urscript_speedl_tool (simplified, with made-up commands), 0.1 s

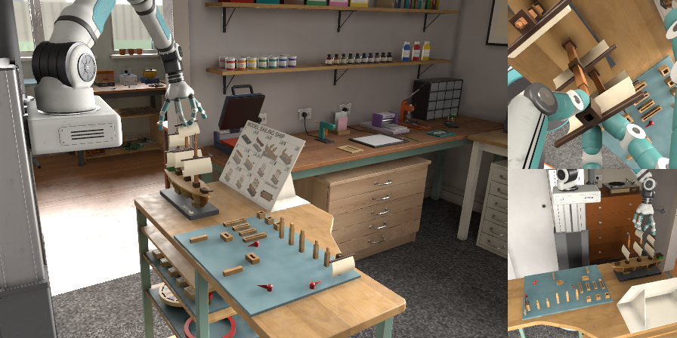R -247 371 1671, 20 98 -5, 50 -14 -85, 18, tips 0 -18 147, 89 -29 145, 10 13 146, -10 14 146, -89 -29 145. Base. Camera 703, 0 31 95, 100 -2 0

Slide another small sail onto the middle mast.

speedl(in_tool([-0.012, -0.006, 0.020, 0.00, 0.00, 0.00]), a=5)
rq_move(249)
set_thumb([0.000, 0.000, 0.000])
set_index([0.000, 0.000, 0.000])
set_middle([0.000, 0.000, 0.000])
set_ring([0.000, 0.000, 0.000])
set_little([0.000, 0.000, 0.000])
set_base([0.000, 0.000, 0.00])
